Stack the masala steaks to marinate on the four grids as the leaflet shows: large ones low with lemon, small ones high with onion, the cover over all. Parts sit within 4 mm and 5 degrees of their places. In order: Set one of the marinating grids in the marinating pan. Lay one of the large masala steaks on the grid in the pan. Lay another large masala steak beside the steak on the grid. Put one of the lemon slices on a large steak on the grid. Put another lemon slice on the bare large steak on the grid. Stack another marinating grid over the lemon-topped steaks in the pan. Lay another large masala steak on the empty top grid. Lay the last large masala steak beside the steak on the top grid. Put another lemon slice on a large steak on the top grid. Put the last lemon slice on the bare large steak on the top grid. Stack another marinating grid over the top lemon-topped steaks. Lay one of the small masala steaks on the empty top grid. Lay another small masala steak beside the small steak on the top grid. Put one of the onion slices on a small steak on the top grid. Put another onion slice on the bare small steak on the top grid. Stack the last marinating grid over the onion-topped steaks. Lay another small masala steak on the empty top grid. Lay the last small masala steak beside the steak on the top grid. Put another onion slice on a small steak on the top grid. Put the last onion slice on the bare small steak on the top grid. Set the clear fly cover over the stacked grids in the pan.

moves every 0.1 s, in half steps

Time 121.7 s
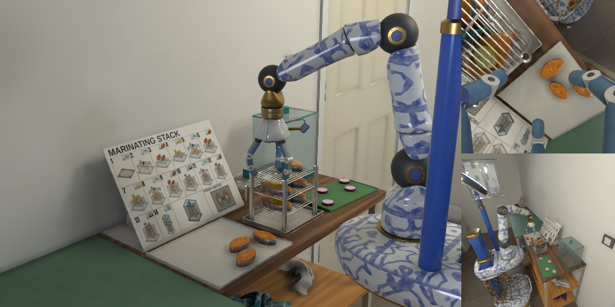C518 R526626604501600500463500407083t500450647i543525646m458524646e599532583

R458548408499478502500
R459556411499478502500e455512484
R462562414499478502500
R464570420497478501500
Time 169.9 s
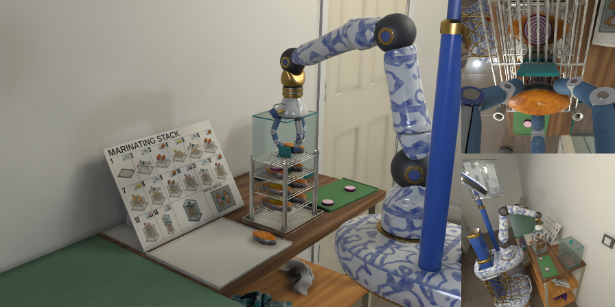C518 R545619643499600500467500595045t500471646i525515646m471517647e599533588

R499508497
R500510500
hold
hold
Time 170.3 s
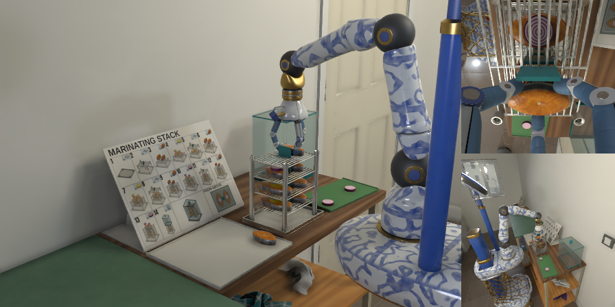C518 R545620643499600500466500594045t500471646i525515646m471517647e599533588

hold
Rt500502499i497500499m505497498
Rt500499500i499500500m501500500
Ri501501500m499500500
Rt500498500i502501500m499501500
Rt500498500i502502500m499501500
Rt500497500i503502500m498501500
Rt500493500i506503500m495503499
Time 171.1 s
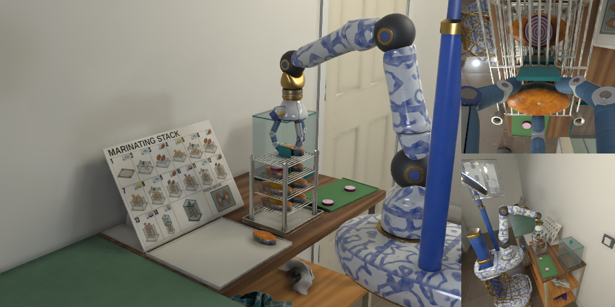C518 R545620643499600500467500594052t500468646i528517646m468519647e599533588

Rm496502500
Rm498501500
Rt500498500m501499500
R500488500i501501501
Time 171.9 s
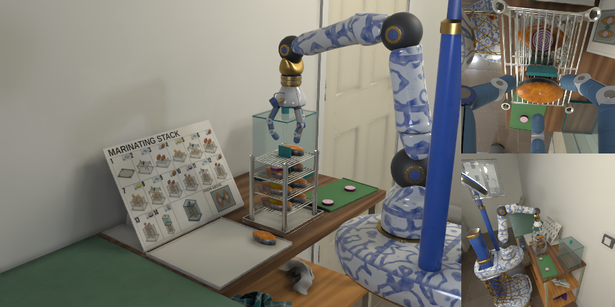C518 R543610640499600500460500592062t500462646i534520647m466519646e602532586

R463474422500468500500
R458502410501468498500
R456518405501468498500
R457528408498468499500
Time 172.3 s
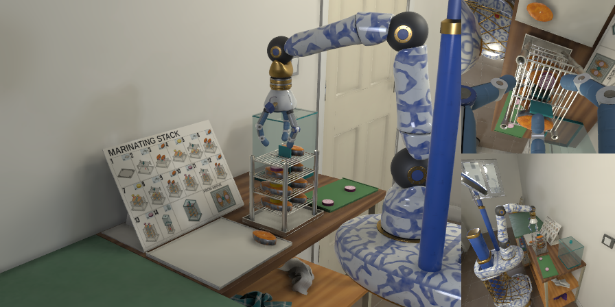C518 R533609619500600501438499578061t500462646i533520647m466519646e605532583

R458534410497468501500
R460544418497468501500
R465560422498466499500
R472576441500468500500
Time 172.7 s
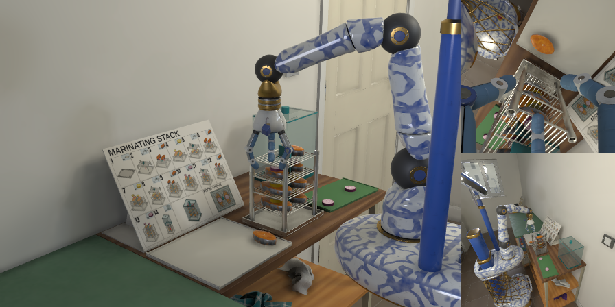C518 R525620602501600501421500561061t500462646i533520647m466519646e600532581

R482590459499468502500e461508489
R489598475499468502500
R496604489499468502500
R501604498497468501500
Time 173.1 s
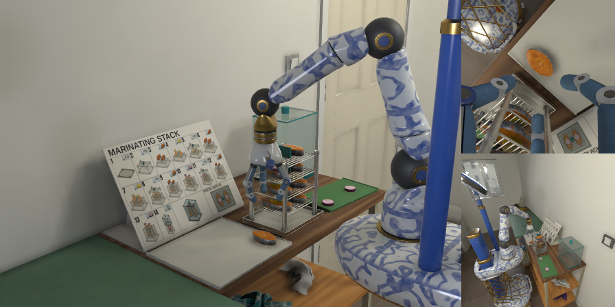C518 R522641597500600501409500541061t500462646i533520647m466519646e590535580

R501602503499468502500
R501592503499474502500
R502574501499482502500
R503548503500490500500
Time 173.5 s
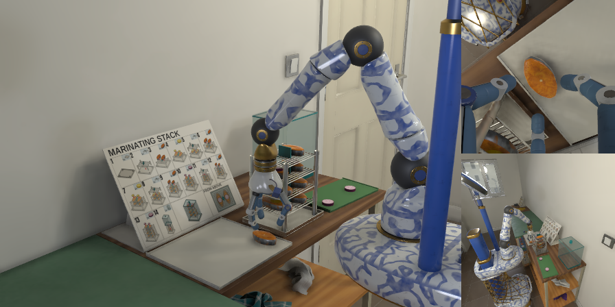C518 R523659598500600500403500524061t500462646i533520647m466519646e579539581

R502522501
hold
hold
hold
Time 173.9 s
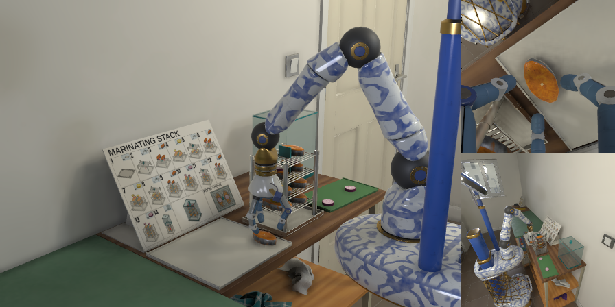C518 R523661598500600500403500524061t500462646i533520647m466519646e577540581

R500516500499498502500
R498532499
R500538500
R501532498
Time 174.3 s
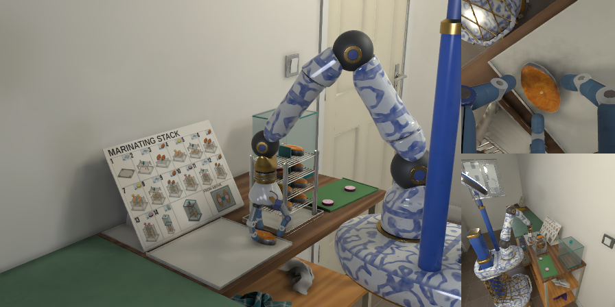C518 R522667598500600500403500523061t500462646i533520647m466519646e573542582

R501518498
hold
hold
hold
Rt500504500i495497499m504498500
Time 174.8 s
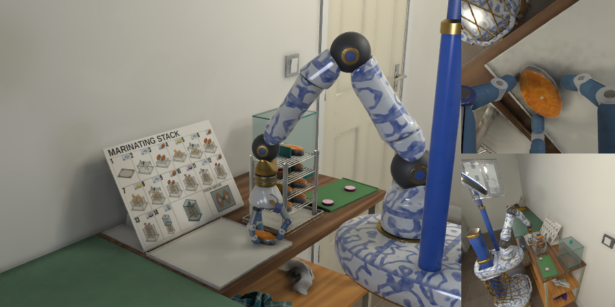C518 R522668597500600500403500523061t500462646i533520647m466519646e572543582

hold
Rm504498500
Rt500504500i496497500m504498500
Rt500504500m504498500
Ri500500501m501500500
Rt500501500i498499499m503499499
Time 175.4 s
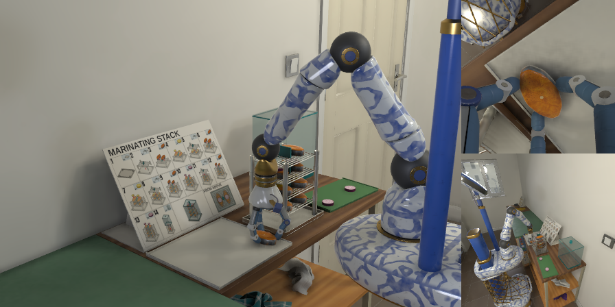C518 R522668597500600500403500523051t500468646i529517647m471517647e572543582

Rt500504499i493496498m507496498
Rt500505498i490494496m509495497
Ri491495497
R500488500t500506499
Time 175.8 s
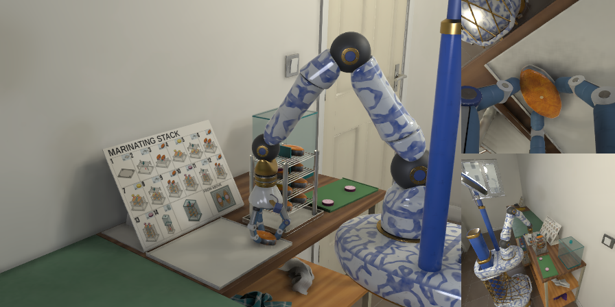C518 R522668597500600500403500523047t500469646i528516646m472515646e572543582

R501466503t500505499i491496498m508497498
R502438505
R503412508i491495497m508498498
R502396510500498500500
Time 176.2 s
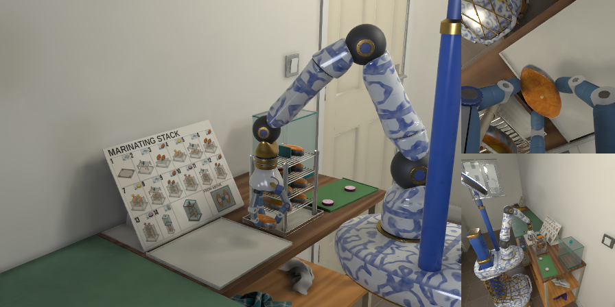C518 R523654598499600500403499522047t500469646i528516646m473515646e580538581

R504390511
R505386513
R504388515
R505392522501498498500
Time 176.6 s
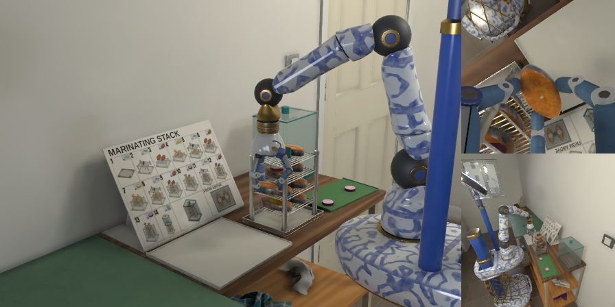C518 R524630601499600500402499521046t500469646i528516646m473515646e594533581

R510396535
R519414559
R525444584498498499500
R529472599
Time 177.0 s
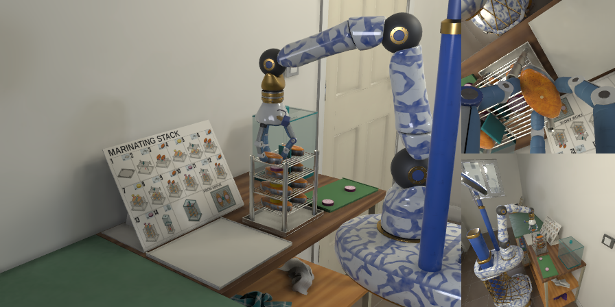C518 R529614615499600499402499520046t500469646i528516646m473515646e601532583

R532492603m508499498
R528510583
R519524555
R509524528
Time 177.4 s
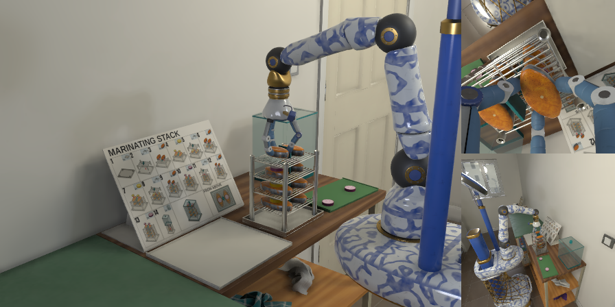C518 R534617630499600499402499520046t500469646i528516646m473515646e599533586

R504512511
R501502503
hold
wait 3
R501500498
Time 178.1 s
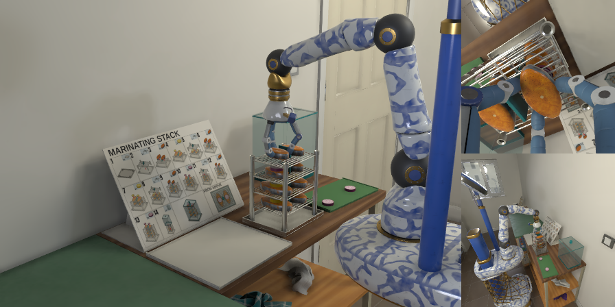C518 R534618631499600500402499520046t500469646i528516646m473515646e598533586

hold
hold
hold
R498504499500496500500
R498510499
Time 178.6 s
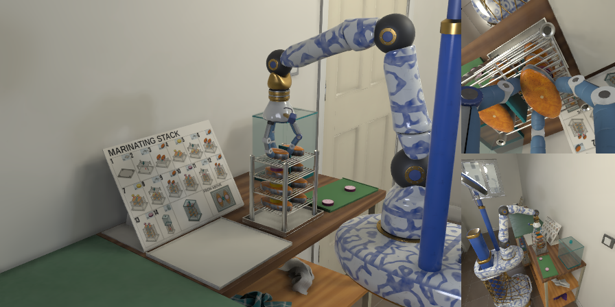C518 R534618631499600500402499519046t500469646i528516646m473515646e598533586

R498512499500498500500
R500510500
hold
hold
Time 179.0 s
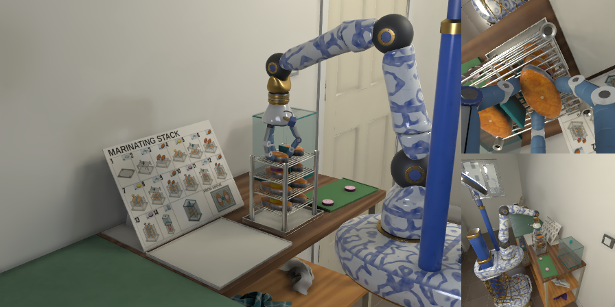C518 R534620631499600500402499518047t500469646i528516646m473516646e597533586

Rt500503499i493497498m506499499
R500502500t500501500i497499500m502500500
Rt500499500i501500500m499500500
Rt500498500i501500500m499501500
Rt500498500i501501500m498501500
Rt500497500i502501500m498502500
Rt500495500i504502500m496503500
Ri504502500
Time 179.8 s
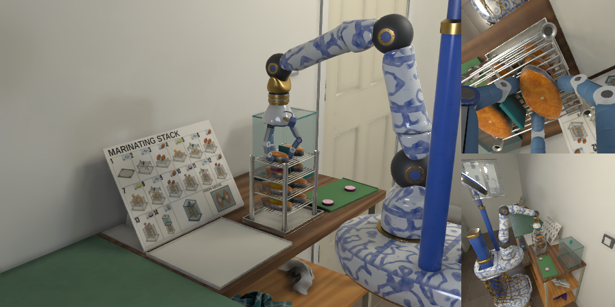C518 R534621631499600500402499518054t500465646i531517647m470517646e597533586

Rt500496500i502502500
hold
R500496500
R500480500
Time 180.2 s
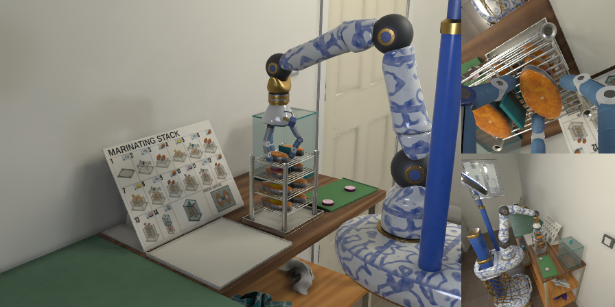C518 R534620631499600500402499518060t500462646i533519647m467519646e597533586

R500460500m499500500
R500448500
R500450500
R500468500
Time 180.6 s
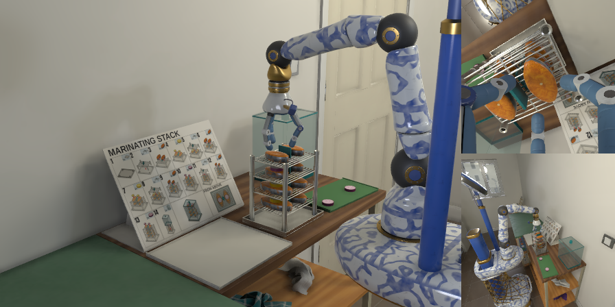C518 R534612631499600500402499518061t500462646i533519647m467519646e600533586

hold
hold
hold
Rt500498501i502501501m498502501
Rt500487504i511506503m489507503
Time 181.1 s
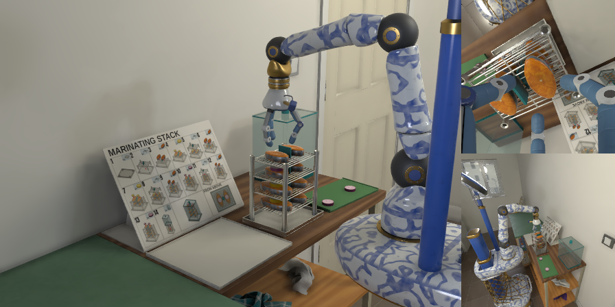C518 R534609631499600500402499518061t500461646i533519647m466519646e600532586

Rt500472504i525514503m476514503
Rt500465501i530517500m468518500
Rt500471497i528516497m472516497
Rt500483497
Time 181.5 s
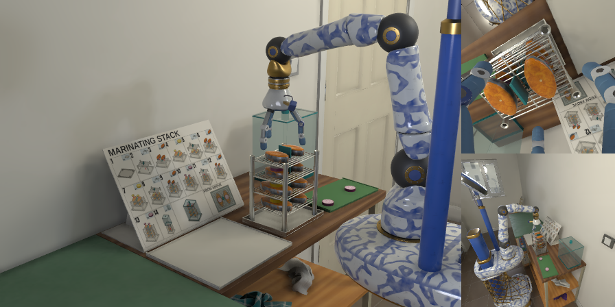C518 R534609631499600500402499518130t500427649i562536649m437536649e600532586

Rt500490497
hold
hold
R518490517t500505500i498499500m502499500
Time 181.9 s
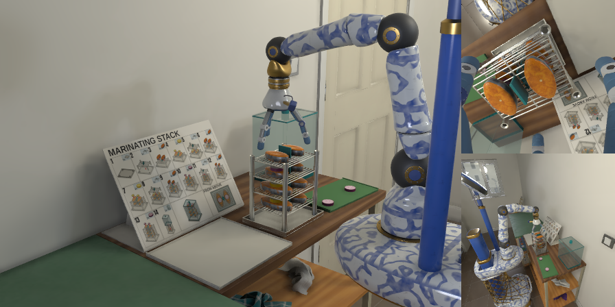C518 R534609631499600500402499518142t500417646i570541647m429541646e600532586

R540484538t500514500i494496500m507496500
R564492558i490494500m511494500
R575504567t500510500i491495500m510494500
R579512572t500506500i491495500m510494500
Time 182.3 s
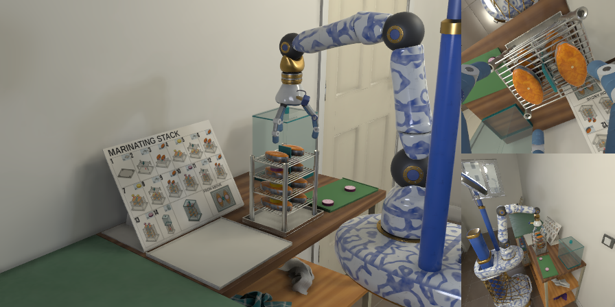C518 R545608641499600499402499518124t500431647i561535647m439535647e604532586

R582514575t500505500i491495500m510494500
R580516574t500505500i491495500m510494500
R580518574t500505500i491495500m510494500
R579524572t500507500i491495500m510494500
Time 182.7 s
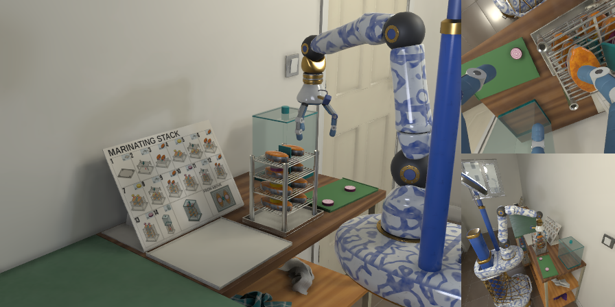C518 R563612657499600499402499518103t500437647i551529647m451528647e605532589

R578534571t500508500i491495500m510494500e476508524
R571548566t500508500i490495500m510494497
R565560560t500508500i490494497m510494493
R561572554t500508500i490494493m511494489
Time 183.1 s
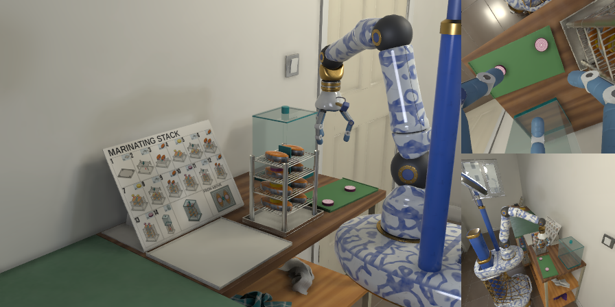C518 R579621671499600499402499518079t500447647i540523647m463521644e598534596

R555582549503502499500t500508500i490494489m510494489
R548588544t500510496i490494488m504498494
R543594540t500512491i496498494m504498496
R542594539t500512488i497498496
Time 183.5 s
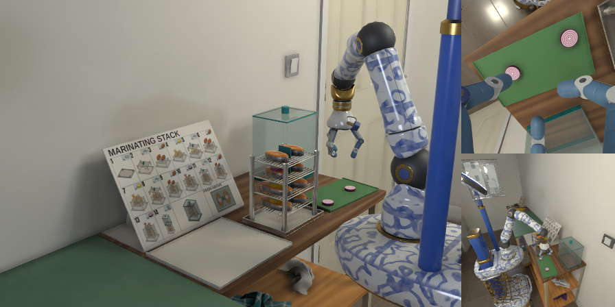C518 R590640681499600500402499518054t500459643i528516634m472516634e592540608

R542594539t500511492i500500499m501500499
R540592538t500505501i495497497m505498498
R539590535t500499500i499499499m500500499
R529578529t500500497
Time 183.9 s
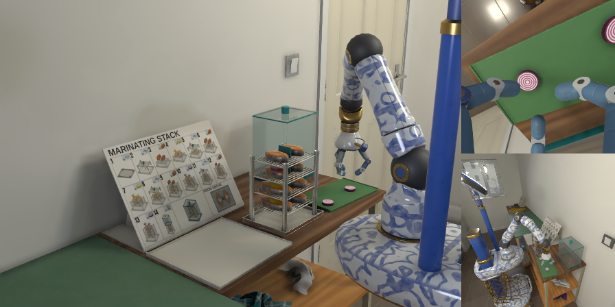C518 R599659689500600500402500518044t500468638i525515632m475515632e589549624

R518560517t500501495i501500500m499500500
R507532508t500501499i497499499m503498499
Rt500499501i500501501m500500501
R498500499t500500499i499500500m501500500
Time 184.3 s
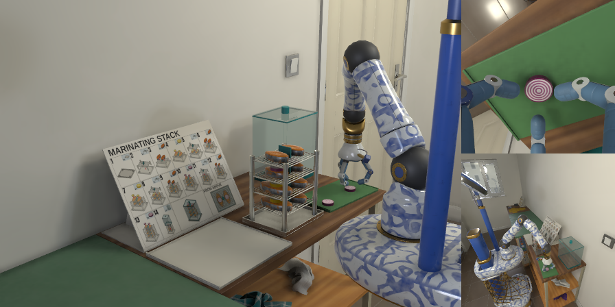C518 R601667691500600500402500518043t500468634i525514632m475514632e589553629

Rt500502498i502501501m498501501
R500502500t500502498
R501514498498502499500
R500526496
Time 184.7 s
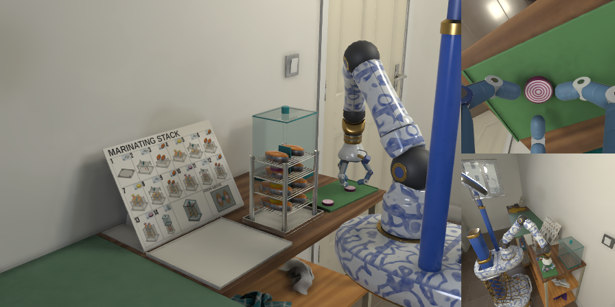C518 R601668691500600500402500519044t500469633i526515633m474515632e589553630

R500530496
R501526498e489512510
R501516498e489510506
Re496502500
